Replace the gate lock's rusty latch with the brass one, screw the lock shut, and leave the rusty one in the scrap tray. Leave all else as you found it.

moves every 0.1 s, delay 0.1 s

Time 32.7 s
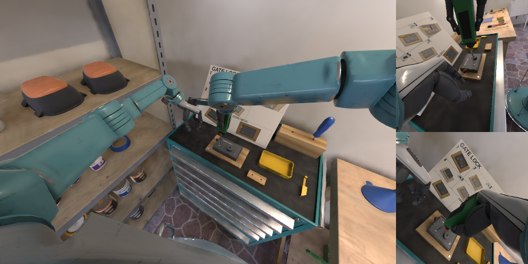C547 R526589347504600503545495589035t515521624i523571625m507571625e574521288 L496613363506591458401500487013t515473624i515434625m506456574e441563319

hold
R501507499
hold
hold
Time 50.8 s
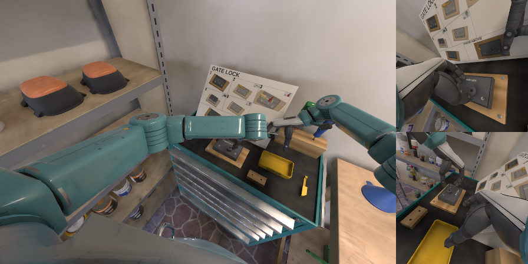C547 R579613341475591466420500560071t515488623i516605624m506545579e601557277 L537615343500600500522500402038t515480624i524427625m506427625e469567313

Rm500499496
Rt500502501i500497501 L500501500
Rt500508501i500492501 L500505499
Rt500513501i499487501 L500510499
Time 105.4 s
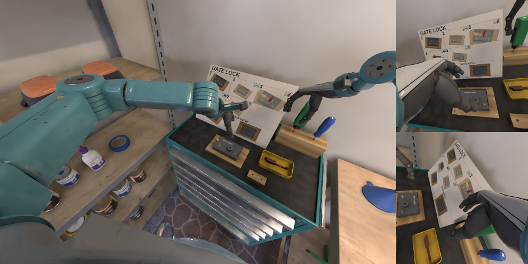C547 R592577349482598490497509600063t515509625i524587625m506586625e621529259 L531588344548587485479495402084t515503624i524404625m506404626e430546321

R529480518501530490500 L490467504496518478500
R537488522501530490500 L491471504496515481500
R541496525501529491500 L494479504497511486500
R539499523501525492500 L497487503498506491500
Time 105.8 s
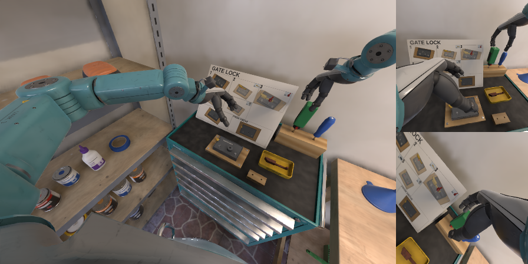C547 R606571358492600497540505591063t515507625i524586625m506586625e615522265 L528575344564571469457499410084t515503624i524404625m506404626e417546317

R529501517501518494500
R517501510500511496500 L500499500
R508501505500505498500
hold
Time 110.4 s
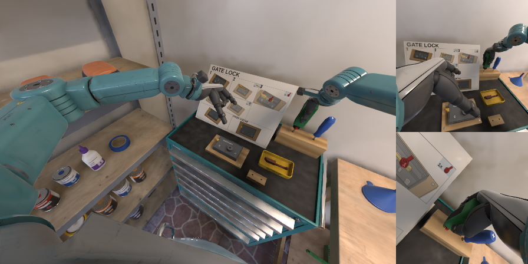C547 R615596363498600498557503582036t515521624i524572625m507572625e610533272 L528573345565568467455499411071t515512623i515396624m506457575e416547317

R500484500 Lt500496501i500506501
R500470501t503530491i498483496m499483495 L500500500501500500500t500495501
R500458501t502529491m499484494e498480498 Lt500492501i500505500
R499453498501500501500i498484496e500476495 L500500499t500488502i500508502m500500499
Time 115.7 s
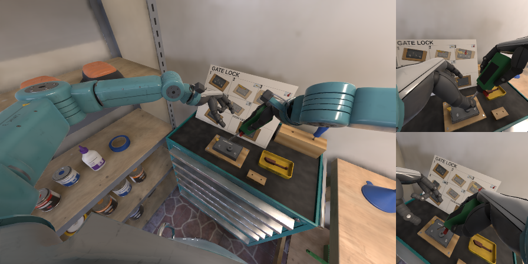C547 R546579336462591519547501588036t515520624i524571625m507571625e612523268 L525583346558572462442503418041t515491625i515415626m506457574e416550316

R470500516491506485500e446481537 L479522514506518504500t500490500i500511500
R469500517491506484500 L479522513506518504500t500491500i500512500
R469501516491506484500 L479522512507519504500t500491500i500506500
R470503515491506485500 L480522512507519504500t500492500i500507500
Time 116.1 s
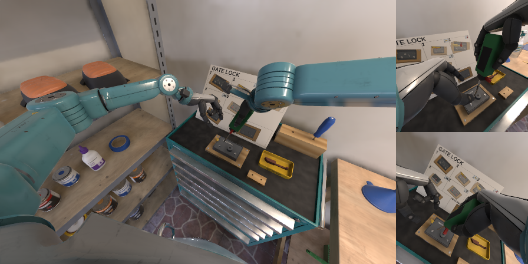C547 R535580342484598510554500584036t515520624i524571625m507571625e588517282 L516593352542579455423505436022t515480625i515428626m506457574e419557316

R475505512493505488500 L479522513506518505500t500497499i500507499
R482508509496504492500 L479522513506518505500t501487496i502519495m500500498
R491508505498502496500 L480523512507518505500t500498499i500503499m500499500
R498506502499500498500 L481522512507518505500t501490498i501508498m500500498
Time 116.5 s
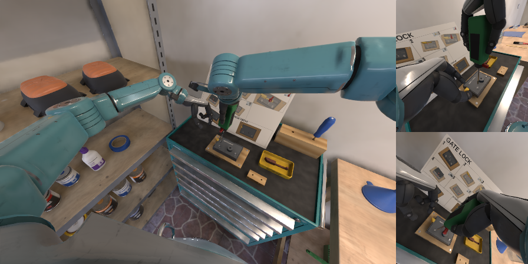C547 R526583347500600501560499580036t515520624i524571625m507571625e571520288 L506602357525585453409504459006t516470623i516441623m506457573e427560317

R500503500 L481521512506517505500t500505502i499491502m500500501
R500501500501500500500 L482519511506516504500t499504502
L486515508505512503500
L491509505503508502500
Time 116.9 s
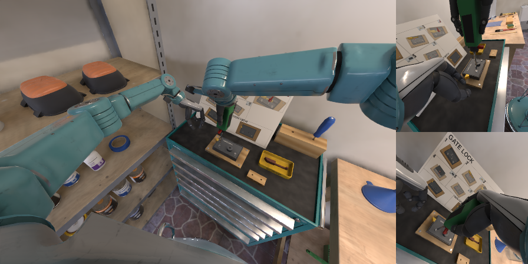C547 R526585347501600501560499580036t515520624i524571625m507571625e571520288 L498611362509590457402502482011t515472624i516435625m506457574e437560319

L496504502502504502500
L499501501501502501500
hold
L500500500
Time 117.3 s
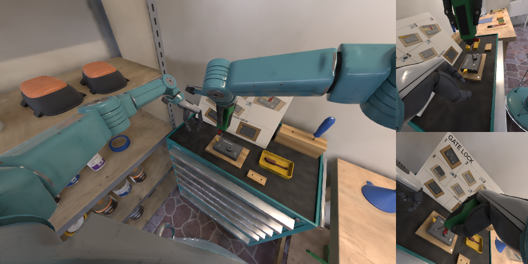C547 R526585347501600501560499580036t515520624i524571625m507571625e571520288 L496613363505591458401500488013t515473625i516434625m506457574e440560320

hold
R500500500
R500503499i499486497
R500505499
R500506499
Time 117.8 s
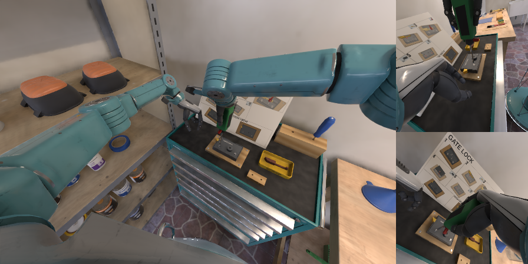C547 R526586347501600501560499580036t515520624i524571626m507571625e571521288 L496613363505591458401500488013t515473625i516434625m506457574e440560320

R500506500t502526493
R500507500
R500506500t502525493i498487496m499487495
R501507499
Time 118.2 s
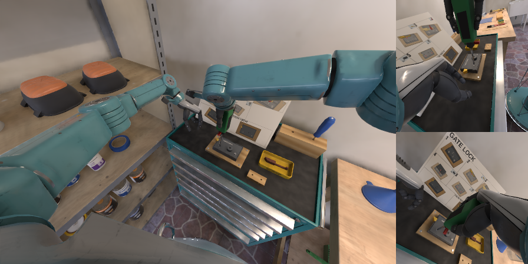C547 R526588347501600501560498580036t515520624i525571626m507571625e571522289 L496613363505591458401500488013t515473625i516434625m506457574e440560320

R501507500
Rt503530491i498486496m499485494
Rt504533490i498484496m499484494
R501507499t504534489m499483494
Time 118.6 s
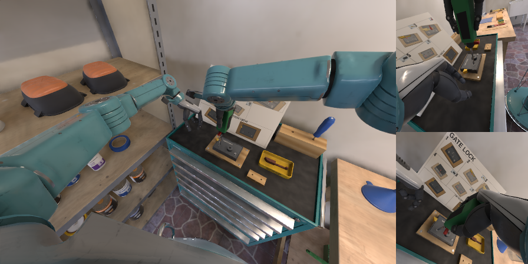C547 R526588347501600501560498580036t515520624i524571625m506570625e571522289 L496613363505591458401500488013t515473625i516434625m506457574e440560320

Ri498483496
hold
hold
R500507500t503532491i498484496m499484494
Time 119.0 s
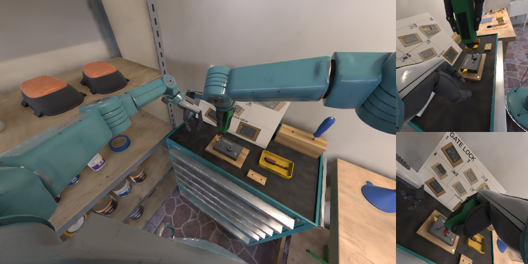C547 R526588347501600501560498580035t515520624i524571625m506571625e571522289 L496613363505591458401500488013t515473625i516434625m506457574e440560320

Rt503530491
Rt503529492i498485496m500485495
Rt503528492i498486496m500486495
Rt503527493
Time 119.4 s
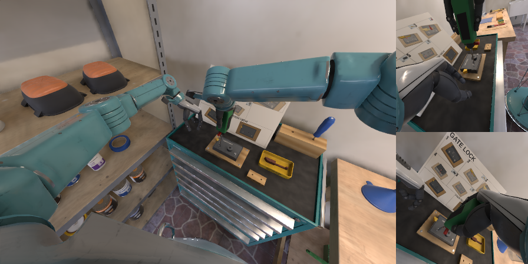C547 R525588347501600501560498580036t515520624i524571625m506571625e571523289 L496613363505591458401500488013t515473625i516434625m506457574e440560320

hold
R501506499
hold
R501507499t503529492
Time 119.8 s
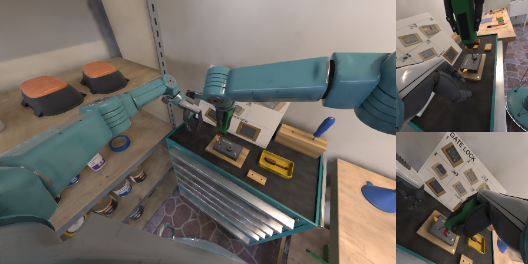C547 R526588347501600501560498580036t515520624i524571625m506571625e571523289 L496613363505591458401500488013t515473625i516434625m506457574e440560320

Rt504530491i499485496m499485494
hold
hold
Rt504531491i498484496m500484494
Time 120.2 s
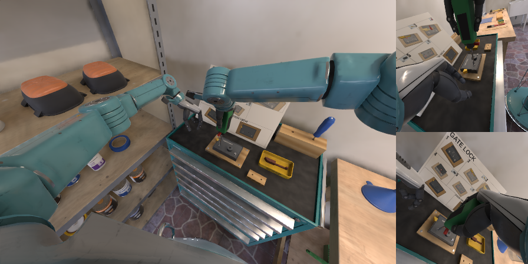C547 R526589347501600502560498580036t515520624i524571625m506571625e571523289 L496613363505591458401500488013t515473625i516434625m506457574e440560320

R501507499
hold
hold
hold
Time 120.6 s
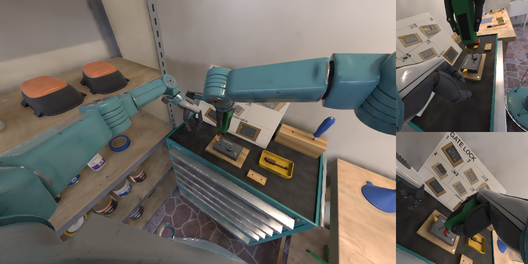C547 R526589347501600502560498580036t515520624i524571625m507571625e571523289 L496613363505591458401500488013t515473625i516434625m506457574e440560320

hold
hold
R501507500
hold
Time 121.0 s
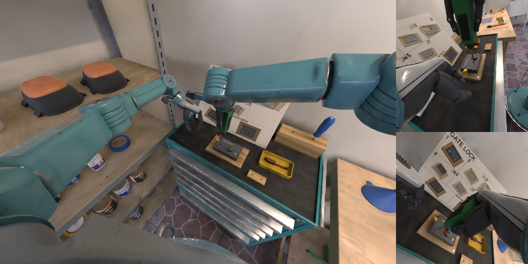C547 R526589347501600501560498580036t515520624i524571625m507571625e571523289 L496613363505591458401500488013t515473625i516434625m506457574e440560320

hold
R501507499
hold
hold
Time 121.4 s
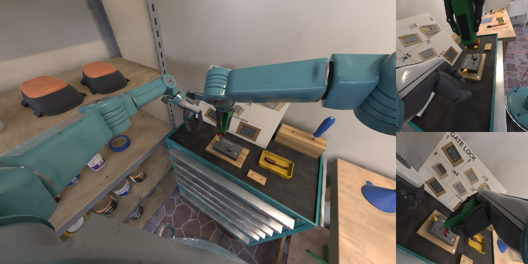C547 R526589347501600501560498580036t515520624i524571625m507571625e571523289 L496613363505591458401500488013t515473625i516434625m506457574e440560320

hold
hold
R501507499
Rt509529492i497486496
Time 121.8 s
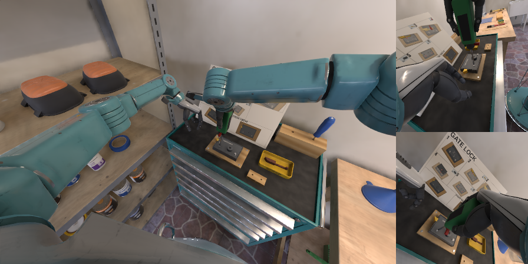C547 R525589347500600502559498581035t509521623i525570625m508573625e571523289 L496613363505591458401500488013t515473625i516434625m506457574e440560320

Rt514528492m497481493
hold
Rt515527492
hold
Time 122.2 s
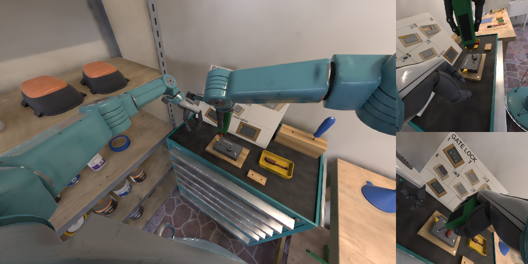C547 R525589347500600503558498582035t509521623i525570625m508573625e572523289 L496613363505591458401500488013t515473625i516434625m506457574e440560320

R502508498t516528492
hold
Rt517529492i497486496m497480493
R502507498498502499500
R502507498498500499500
R502506499498496499500t518529491
R502505499498492499500
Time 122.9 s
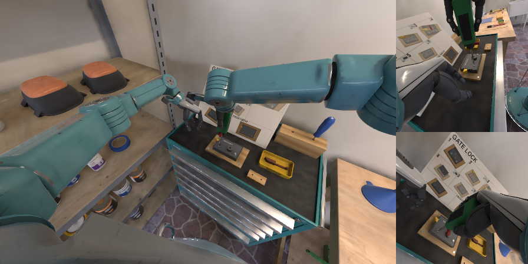C547 R525589347500600502555498583035t510521623i525570625m508573625e573523289 L496613363505591458401500488013t515473625i516434625m506457574e440560320

R502504499498488499500
R502503499499485500500
R502500499499484500500t514531490i497484495m498482493
R501498500499487501500
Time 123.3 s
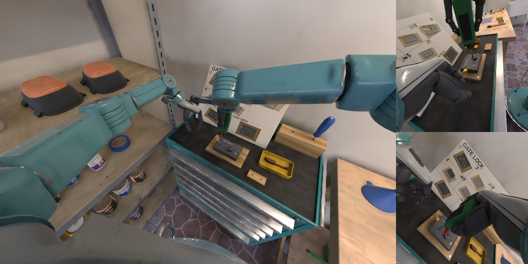C547 R526589347501600501537499593036t518520624i524571625m506571625e579523287 L496613363505591458401500488013t515473625i516434625m506457574e440560320

R500494500500490501500t508532490m499484494
R500487500500494500500e505491496
R501481499t504532490i499482495m500486494e502487496
R505477497501504500500t496531491i499483496m500486495
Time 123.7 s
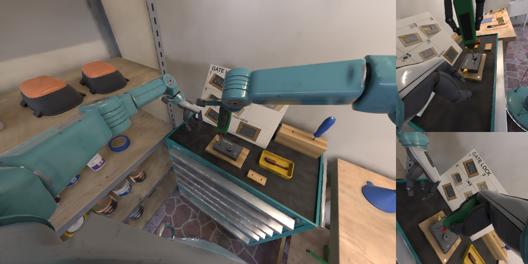C547 R526588346501600499523501597035t523520624i523572625m505569625e582521285 L496613362505591458401500488013t515473625i516434625m506457574e440559319

R512478491500509500500t494529491i499484496m501489495
R519492486499514500500t493527492i499485496m501490496
R524496484498517500500t497526493i499486497
R526498483498519499500t500525494
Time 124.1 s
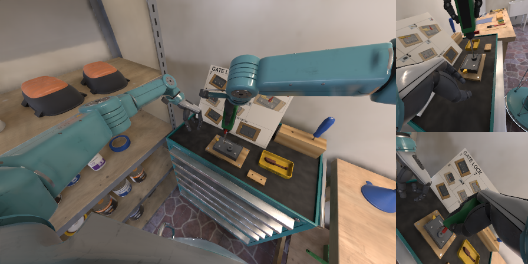C547 R532581343500600500537500593036t518520624i524572625m507571625e585517283 L496613363505591458401500488013t515473625i516434625m506457574e440560320

R524499483498518499500t502524494e507494495
R519504486499514499500i498487497e505495496
R513507491499510499500t503524494m499488496
R507507495t503526493i498486497m499487496
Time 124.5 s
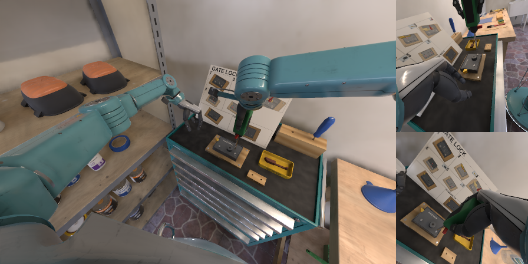C547 R541582337501600498557501582036t519520624i524572626m507570625e588515282 L496613363505591458401500488013t515473625i516434625m506457574e440560320

R502506498499502500500t503529492i498485496m499486495
Rt502530491i499484496
Rt502529491
R500499500
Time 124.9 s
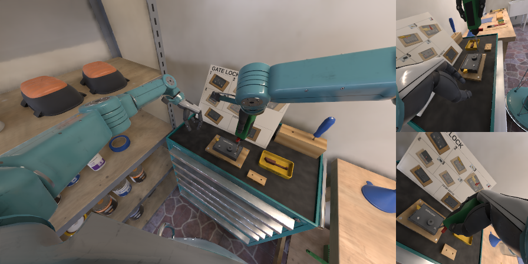C547 R542584336501600497560502580035t521520624i523572626m506570625e588516282 L496613363505591458401500488013t515473625i516434625m506457574e440560320

hold
hold
R500501501t501528492m499487495
R499504503
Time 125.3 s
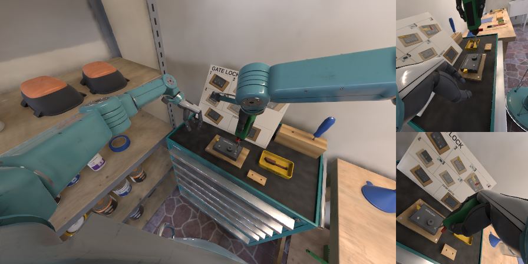C547 R542584336501600497560502580035t522520624i524572626m506570625e588517282 L496613363505591458401500488013t515473625i516434625m506457574e440560320

R499506503t502526492i498485496m500488495
R499506501
R500506500t501525493m500489496
R500507499t500526493
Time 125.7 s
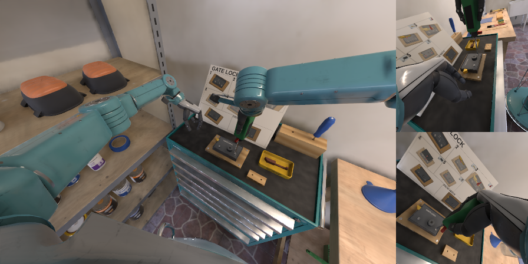C547 R542587337501600497560502580035t523520624i523572626m506569625e588518283 L496613363505591458401500488013t515473625i516434625m506457574e440560319

R500507499t500527492m499488496
R501507499
R501507500t501528492i499484496
Rt501530491i499483495m500487495
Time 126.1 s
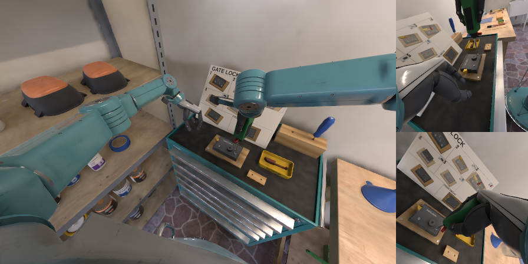C547 R542587337501600498560501580035t522520624i523572625m505569625e588519283 L496613363505591458401500488013t515473625i516434625m506457574e440560320

Ri499482495m500486495
hold
R500507499t502531490
hold
